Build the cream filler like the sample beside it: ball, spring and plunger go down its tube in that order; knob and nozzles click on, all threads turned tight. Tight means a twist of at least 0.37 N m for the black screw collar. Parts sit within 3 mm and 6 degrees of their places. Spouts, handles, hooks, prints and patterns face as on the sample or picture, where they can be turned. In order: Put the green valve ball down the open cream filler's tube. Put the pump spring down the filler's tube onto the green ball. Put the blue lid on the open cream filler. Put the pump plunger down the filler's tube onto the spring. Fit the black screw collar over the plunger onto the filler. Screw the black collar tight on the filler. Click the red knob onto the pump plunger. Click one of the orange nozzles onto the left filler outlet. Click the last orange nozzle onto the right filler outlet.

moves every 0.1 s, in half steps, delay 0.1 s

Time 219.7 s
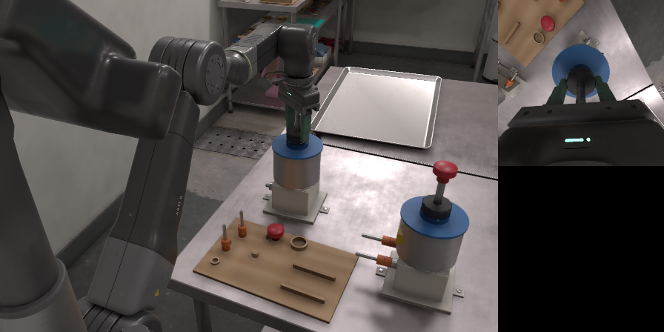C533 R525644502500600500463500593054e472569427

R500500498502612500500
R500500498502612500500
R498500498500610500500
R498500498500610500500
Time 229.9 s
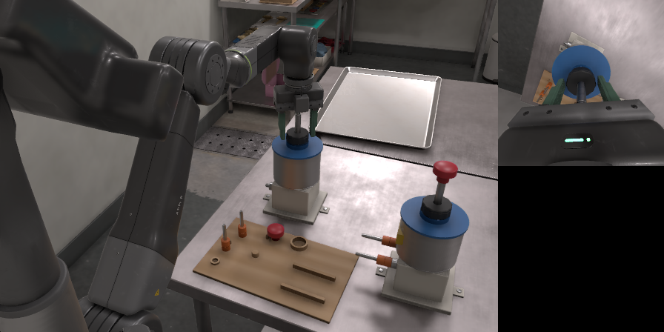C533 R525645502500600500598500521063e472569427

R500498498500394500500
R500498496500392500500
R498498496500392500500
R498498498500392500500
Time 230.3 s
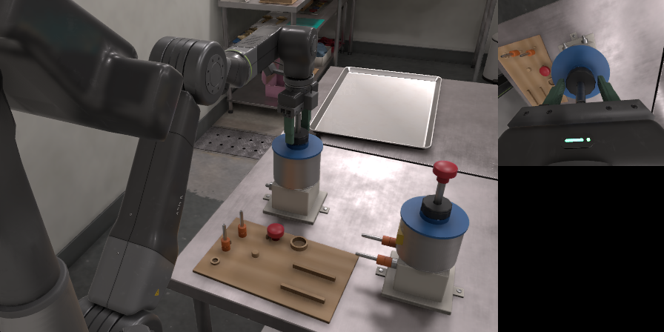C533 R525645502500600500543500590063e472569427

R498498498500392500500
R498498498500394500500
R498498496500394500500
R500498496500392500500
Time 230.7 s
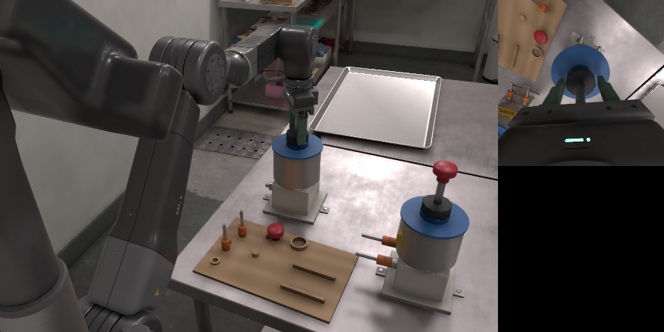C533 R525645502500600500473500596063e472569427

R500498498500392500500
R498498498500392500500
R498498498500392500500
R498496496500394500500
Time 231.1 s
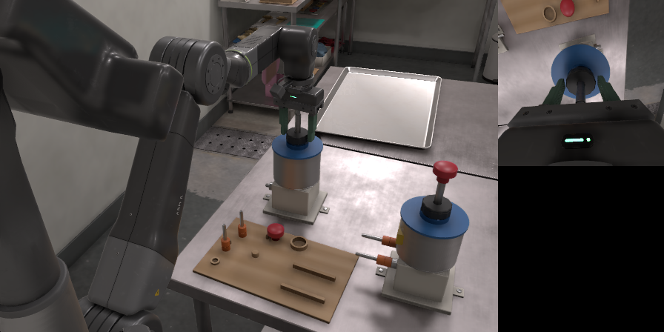C533 R525645502500600500411500546063e472569427

R498498496500394500500
R498498498500392500500
R500498498500392500500
R500498498500394498500
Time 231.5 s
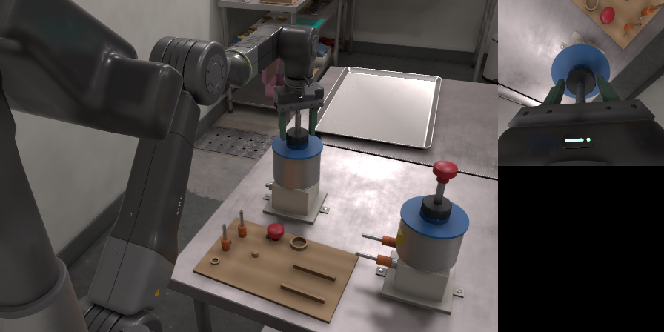C533 R525645502500600500409500458063e472570427

R498498496500394498500
R498498496500392500500
R498498498500392500500
R498498498500392500500
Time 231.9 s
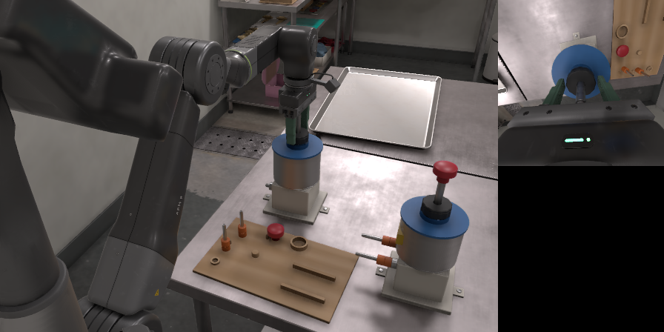C533 R525645502500600500468500405063e472569427

R498498498500392500500
R500496498500400500500
R500498496500438500500
R498498496
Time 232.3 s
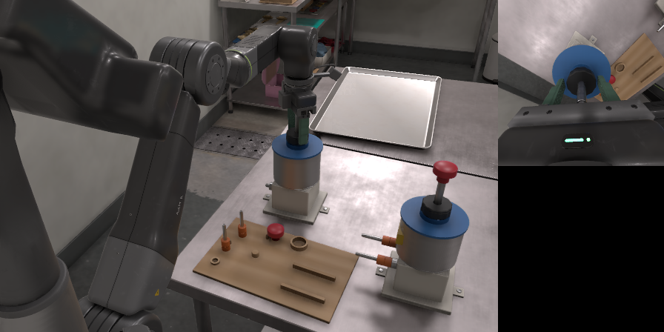C533 R525645502500600500532500405063e472570427

hold
R498498498502500500486
hold
hold
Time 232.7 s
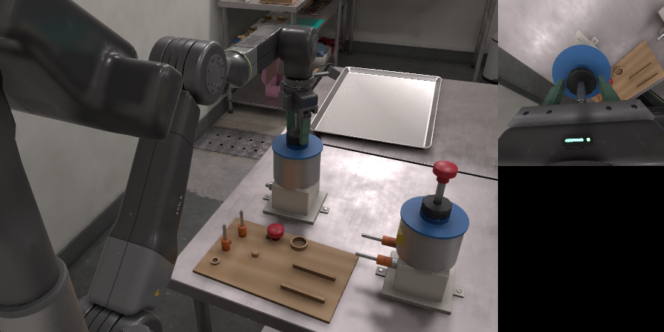C533 R525645502500600500536500407063e472569427

hold
hold
hold
R498498498500508500500
R498498498500546500493
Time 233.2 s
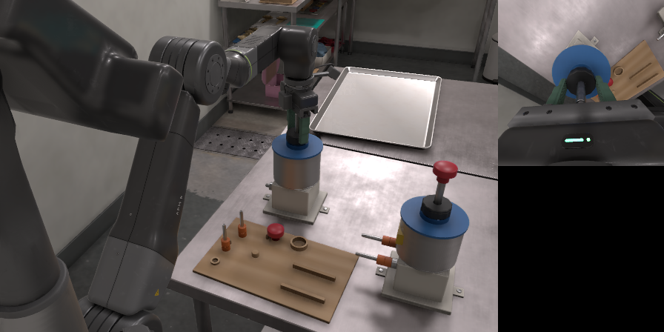C533 R525645502500600500535500407054e472569427

R498498498500586500500
R498498498500604500504
R498498498500606500500
R498498498500606500500
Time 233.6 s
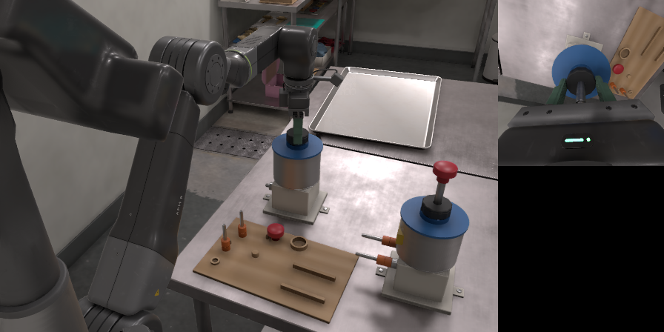C533 R525645502500600500472500404054e472569427

R498498498500608500500
R498498498500608500500
R498498498500608500500
R498498498500608500500
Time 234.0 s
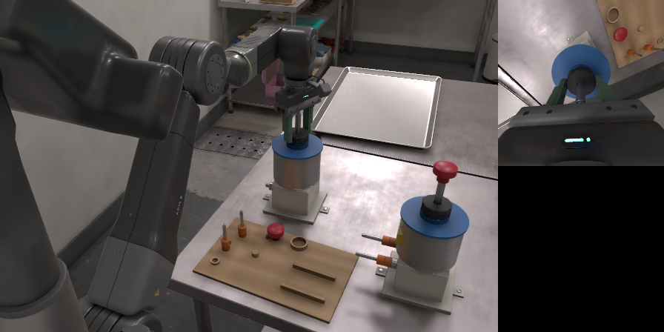C533 R525645502500600500411500454054e472569427

R498498498500606500500
R498498498502606500500
R498498498502608500500
R498498498500608500500
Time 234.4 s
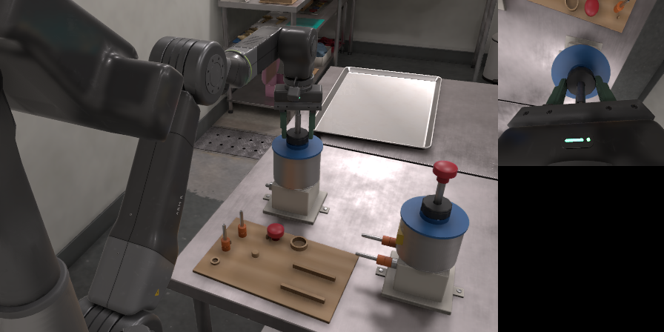C533 R525645502500600500403500523054e472569427

R498498498500608500500
R498498498502608500500
R498498498502608500500
R498498498502606500500
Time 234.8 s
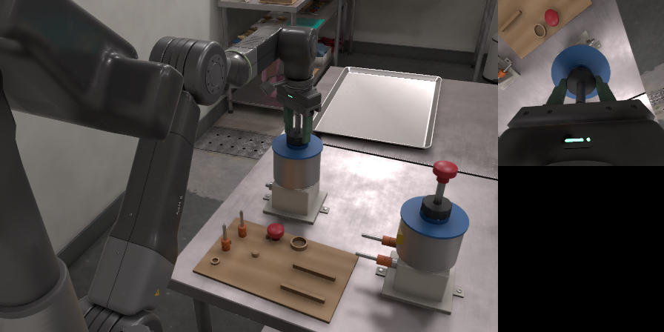C533 R525645502500600500450500587054e472569427

R498498498502606500500
R498498498502608500500
R498498498502608500500
R498498498502608500500
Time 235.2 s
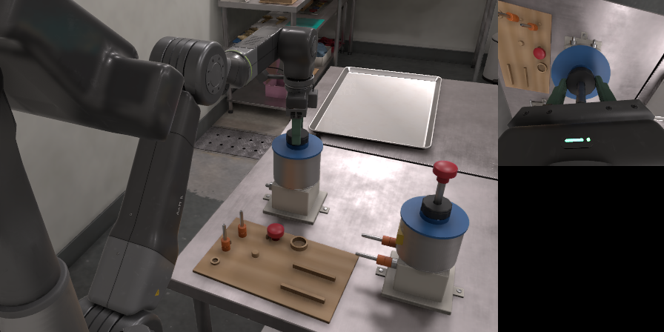C533 R525645502500600500538500592054e472570427

R498498498502608500500
R498498498502608500500
R498498498500608500500
R498498498500606500500
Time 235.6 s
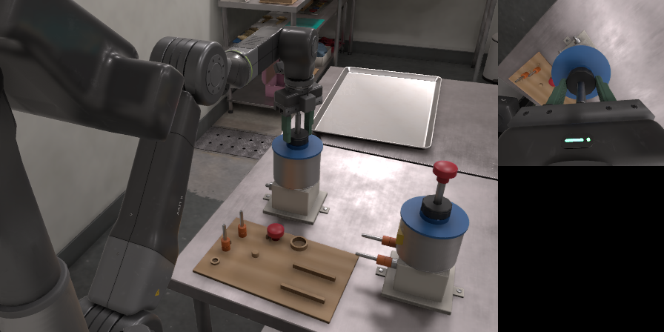C533 R525645502500600500594500535054e472570427

R498498498500600498500
R498498498500562498500
R498498498500522498500
hold
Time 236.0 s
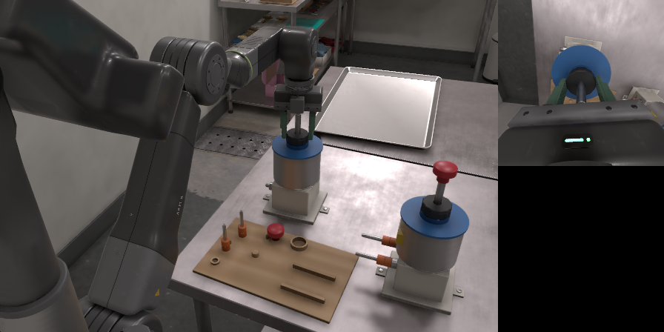C533 R525645502500600500598500479054e472570427

hold
R498498498500498498510
R498498498500498498509
hold
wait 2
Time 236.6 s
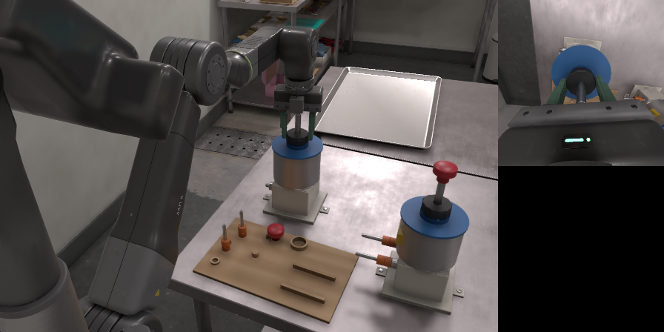C533 R525645502500600500598500478063e472570427

R500498496500500500500
R500498496500494500500
R500498498500456500500
R498498498500414500500
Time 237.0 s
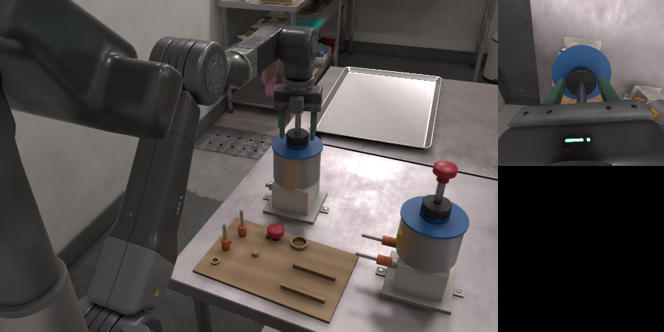C533 R525645502500600500599500484063e472570427

R498498498500394500500
R500496496500392500500
R500496496500392500500
R498498498502392500500
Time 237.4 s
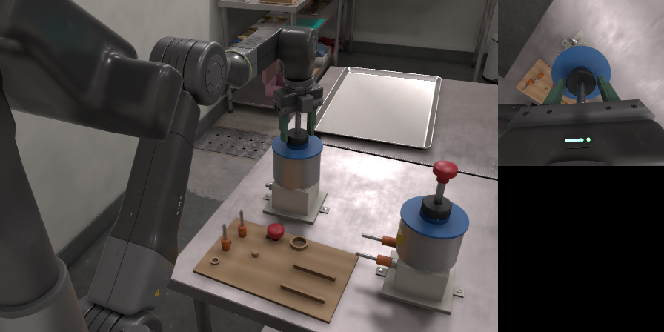C533 R525645502500600500587500550063e472570427

R498498498500392500500
R498498498500394500500
R498500498500394500500
R500498496500392500500
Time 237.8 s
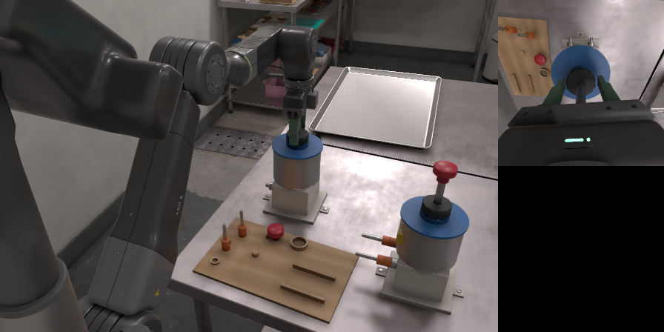C533 R525645502500600500523500597063e472570427

R500496496500392500500
R498498498500392500500
R498498498500392500500
R498498498500392500500
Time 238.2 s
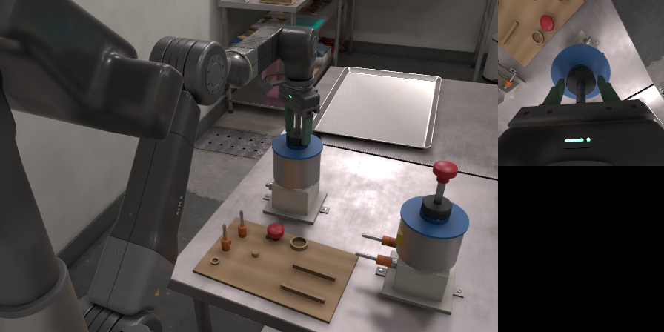C533 R525645502500600500445500583063e472570427

R498498496500392500500
R498498496500392500500
R500498498500392500500
R500498498500392500500
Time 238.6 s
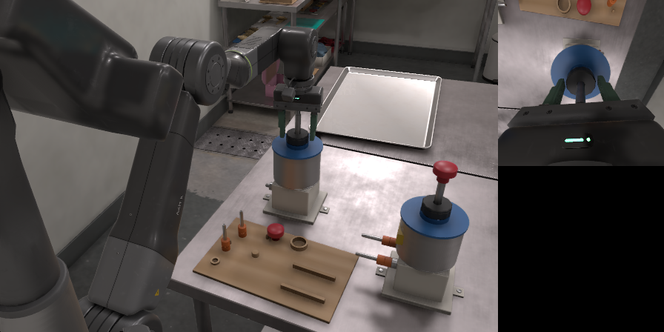C533 R525645502500600500401500517063e472569427

R498498498500394500500
R498498496500394500500
R498498496502392500500
R498498498502392500500
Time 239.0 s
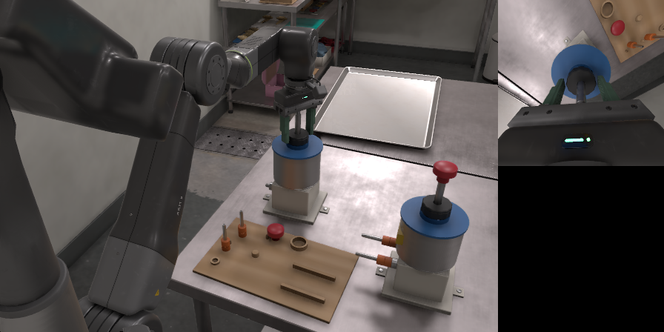C533 R525645502500600500427500432063e472570427

R498496498500392498500
R500498498500392498500
R498498498500392500500
R498498496500400500500
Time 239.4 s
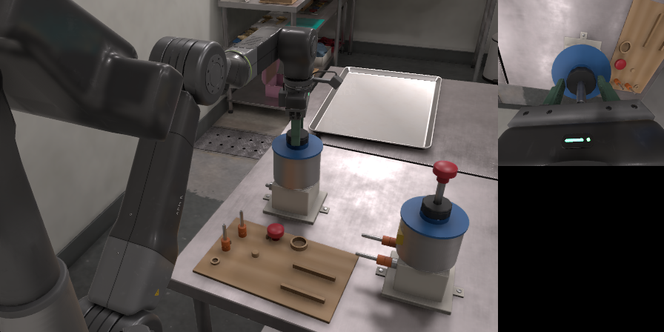C533 R525645502500600500489500401063e472570427

R498498496500438500500
R500498498500478500500
R500498498
R498498498500500500486
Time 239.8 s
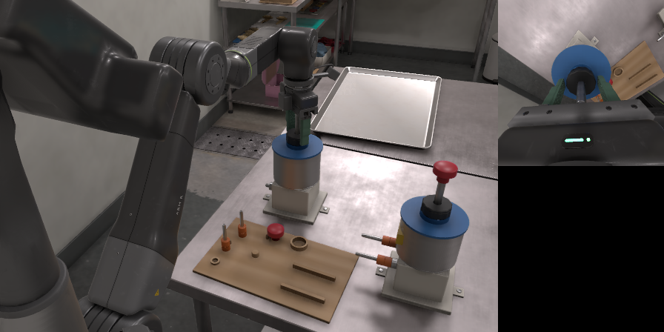C533 R525645502500600500537500407063e472570427

hold
hold
hold
R498498498502508500500
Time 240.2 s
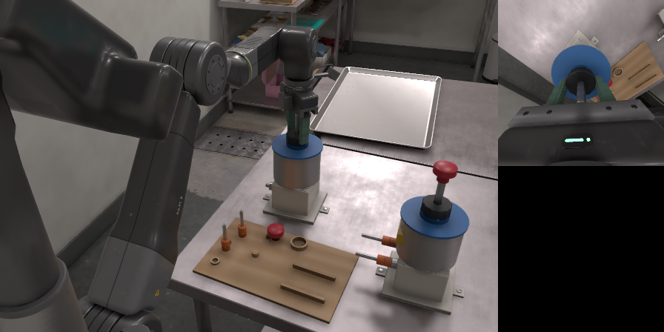C533 R525645502500600499537499407054e472570428

R498498498502542500500
R498498498502578500494
R498498498502594500500
R498498498502598500500
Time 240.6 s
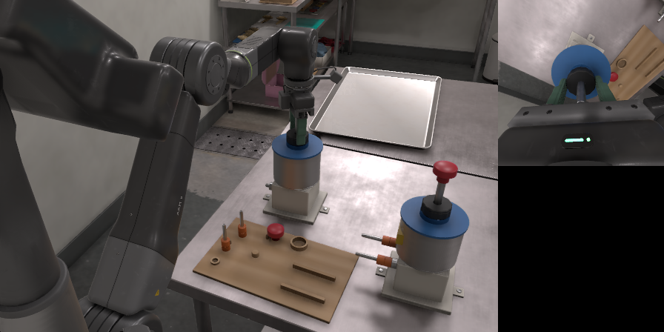C533 R525645502500600499498499400054e472570427

R498498498502598500500
R498498498502598498500
R498498498502598498500
R498498498502598498500
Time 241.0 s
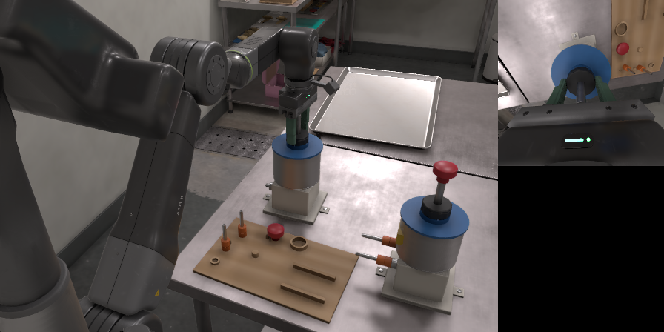C533 R525645502500600500438499422054e472570427

R498498498502598498500
R500498498500598498500
R500498498500598498500
R498496498500598498500
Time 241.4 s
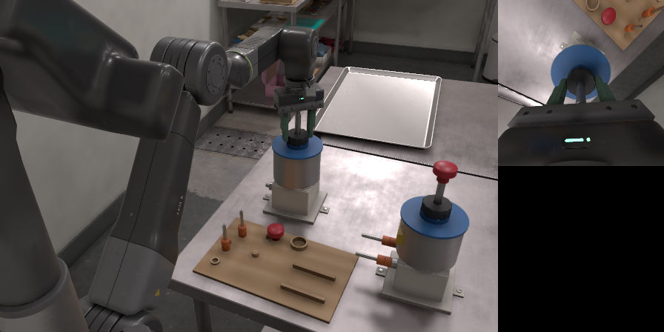C533 R525646502499600500401499484054e473570427

R498496498500600498500
R498498498500598500500
R498498496500564500500
hold
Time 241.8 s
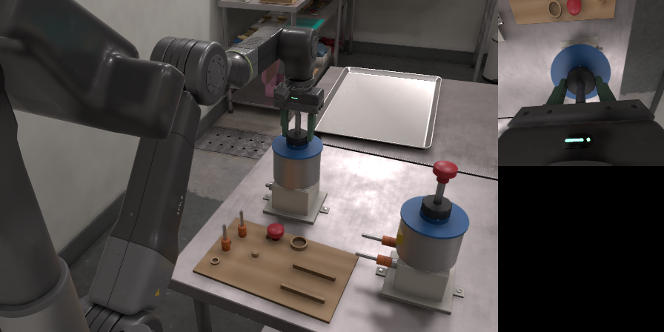C533 R525646502500600500417500555055e472570427

hold
R498498498500508500493
hold
R498498498500508500511
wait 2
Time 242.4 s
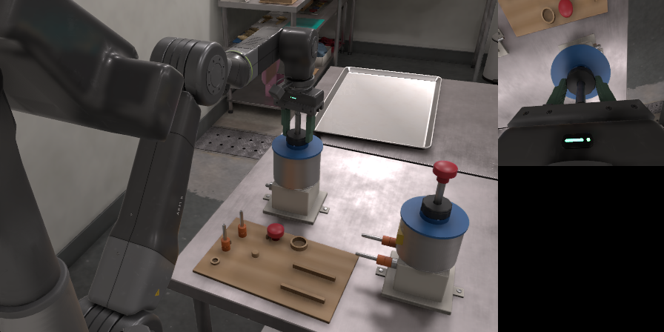C533 R525646502500600500419500558054e472570428

hold
hold
hold
hold
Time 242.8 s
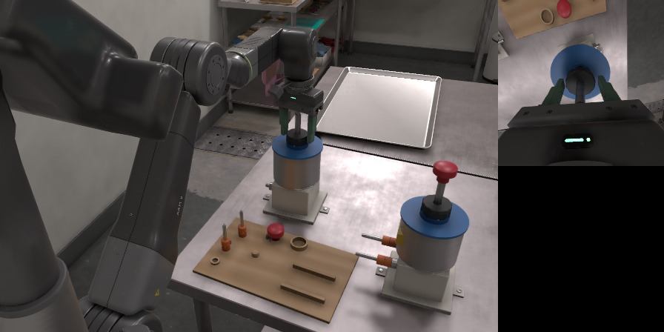C533 R525646502500600500420500560065e472570428

hold
R498496494
hold
hold
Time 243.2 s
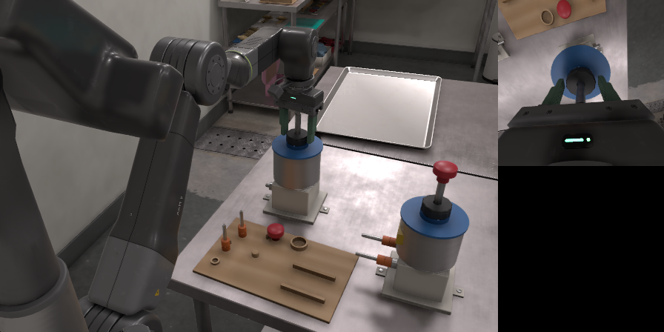C533 R525645502500600500421500561065e472569427

hold
R500478498
R498458498
R498454494502496500500
R494464488500490500500
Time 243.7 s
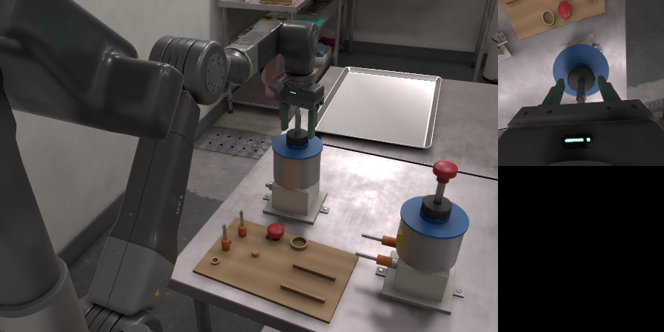C533 R525640502500600500420500560065e472568426

R488486472500484500500
R477512452500478500493
R469532432500472500500
R463540420500466498500
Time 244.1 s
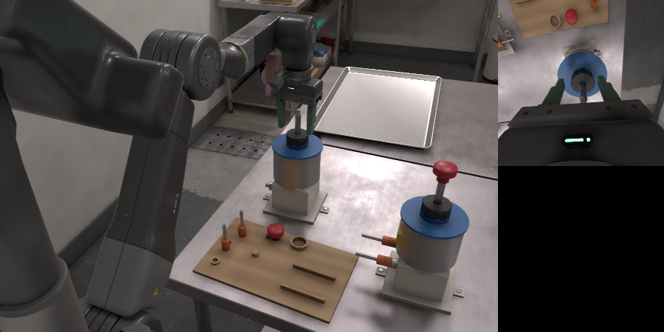C533 R522639495500600500413500549065e468561418

R463546418500462500500
R465552424500462500500
R469560434500462500500
R471564442500462500500
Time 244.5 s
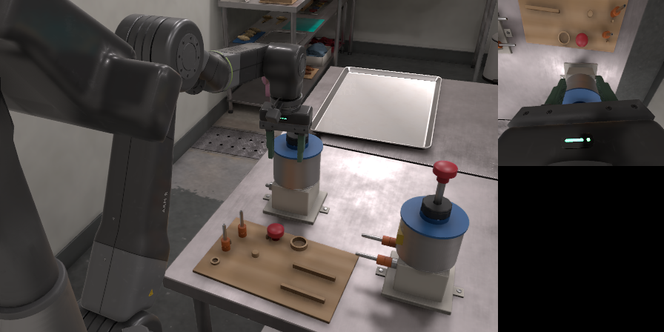C533 R514651478500600500402500522058e464554408

R477572452500462500500
R482578460500464500500
R486582470498466500500
R490580480500468500500
